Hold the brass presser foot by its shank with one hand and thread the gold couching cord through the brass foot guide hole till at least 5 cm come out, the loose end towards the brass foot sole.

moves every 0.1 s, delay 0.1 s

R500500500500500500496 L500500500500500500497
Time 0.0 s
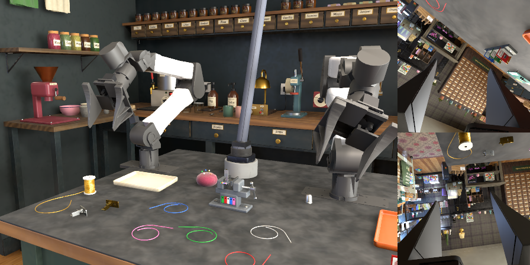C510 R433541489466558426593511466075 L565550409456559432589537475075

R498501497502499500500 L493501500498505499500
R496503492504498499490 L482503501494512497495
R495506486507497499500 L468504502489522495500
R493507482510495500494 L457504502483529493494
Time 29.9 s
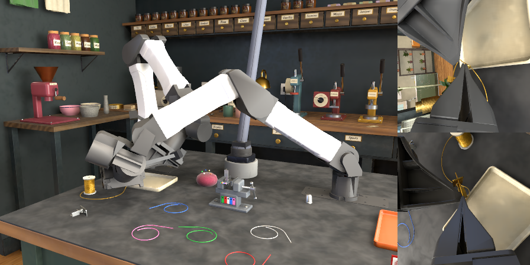C510 R460567479449572454456524587000 L458570479463538585512593464001

R503496504 L509498505493505512500
R503496505 L508499504494504511500
R503496504 L506499503
R502497504499501501512 L503499501496501507500
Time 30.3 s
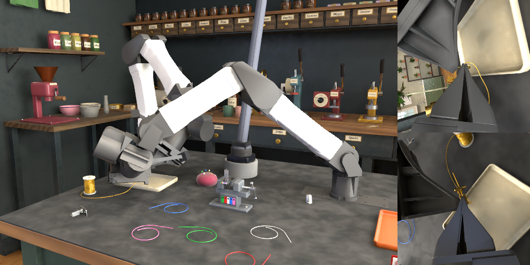C510 R461566480449572453455524586000 L462569481464538585503592460001

L500499500
R499498502
hold
R499497501499501500508
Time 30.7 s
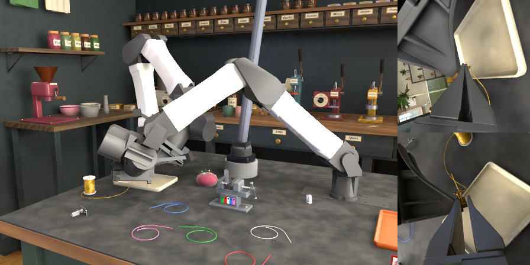C510 R462566481449572453455524586012 L463569481464538585499591458001

R501492502500500499500
R501487503500500498500
R497483500502499495500
R490483496504499492503
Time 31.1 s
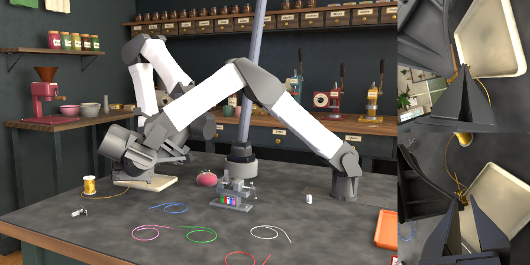C510 R463564481450572453456525586020 L463569481463538585498591458001

R485485493506497491500
R483490491507495491500
R486499491
R491508492
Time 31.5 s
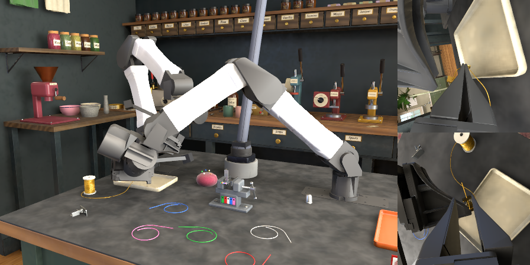C510 R458559479455576454461530587023 L463569481463538585498591458001

R497512493
R501510494
R503506494
hold
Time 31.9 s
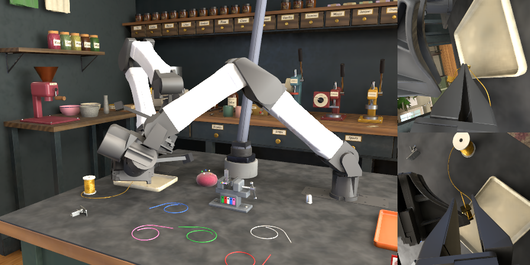C510 R454560478458579456458526587023 L463569481463538585498591458001

hold
hold
R501504497499496496500
R499508496498493493500
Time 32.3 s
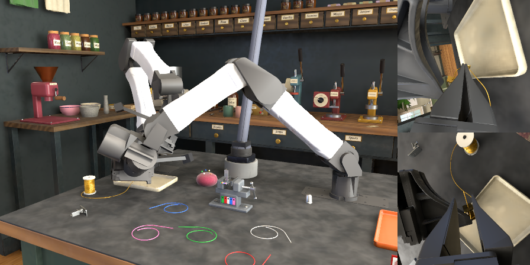C510 R455561477459579455457527586023 L463569481463538585498591458001

R498511494499492493500
R500513492
R503511490
R504508491
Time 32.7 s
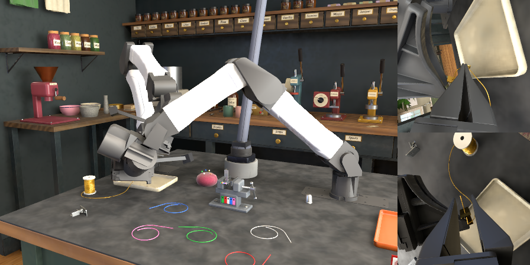C510 R453563477464581453456529585023 L463569481463538585498591458001

hold
hold
hold
R503501498499499499477
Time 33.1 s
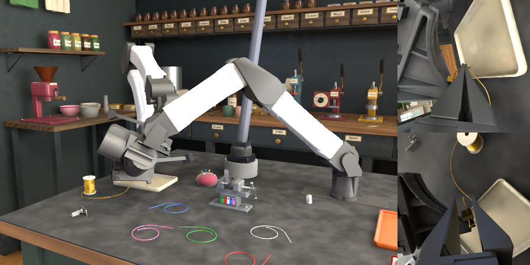C510 R453565476466581452454530583023 L463569481463538585498591458001

hold
R503500497
hold
R502500497
hold
R501500496
R499498494 L497500499
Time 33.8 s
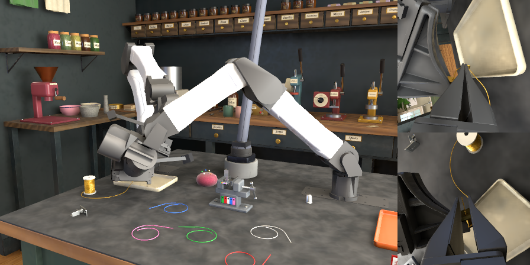C510 R453565476466581452453530583014 L463569481463539584498591458001

R497496492499500498500 L497501498
R494495490499501499500 L496501497499501502500
R491494488499501499500 L496501498
R489494487499502500500 L496501498
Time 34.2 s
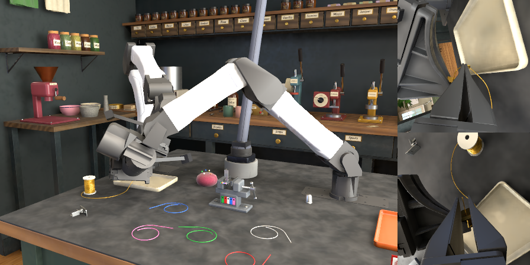C510 R451565475466582453456530584014 L462569480462539584497590457001

R487494485499502500500 L497501498
R485493484498502500500 L498501499
R483491482498502501500 L498501499
R481490481497502502500 L499501500
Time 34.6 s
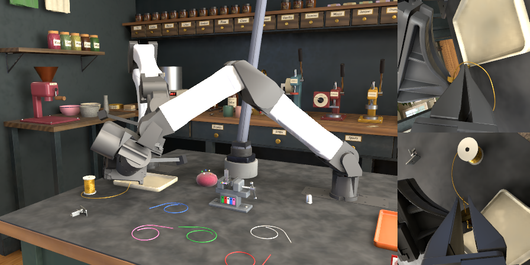C510 R447565473466583456460530587013 L458569478460540582495589455001

R480488480497502503500 L501501501
R478486479496502503500 L503501503
R477484479496502504500 L506500504
R477483478495501505500 L508501506
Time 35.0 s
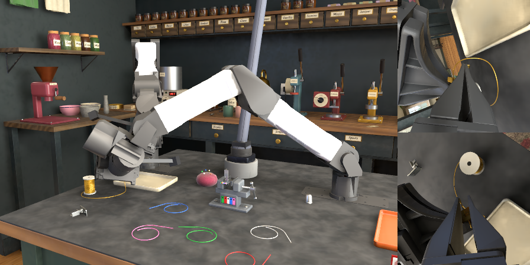C510 R442564470466585460466529589013 L453569475458540581494588453001

R478481478495501506500 L511501507
R480481479
R485482480494499507500 L516500511
hold
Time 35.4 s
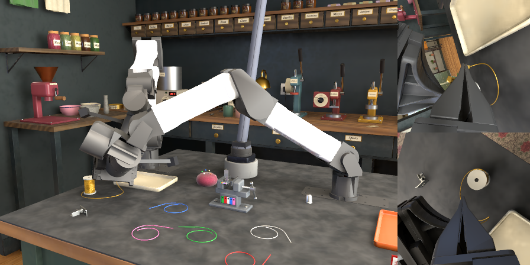C510 R436561467463584459467530590000 L454569476460540582495589454001

R495494493
hold
hold
hold
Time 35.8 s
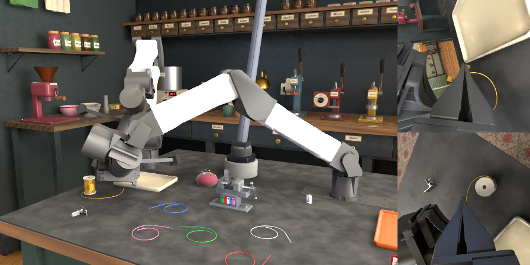C510 R435560465461582458466530589000 L455569476462540583497590456001

R499497497498500501522
hold
hold
R499497498499500501500
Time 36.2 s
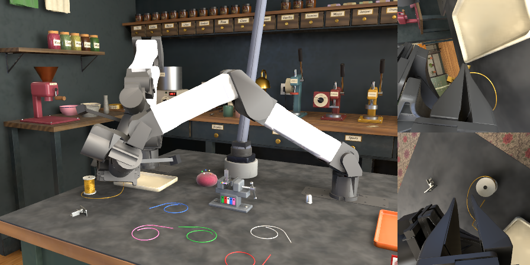C510 R435560465461582457466531589022 L455569476462540583497590456001

R499497500
R500491504
R502486509499501501500 L501499502
R501486508496508500500 L499498499503498499500
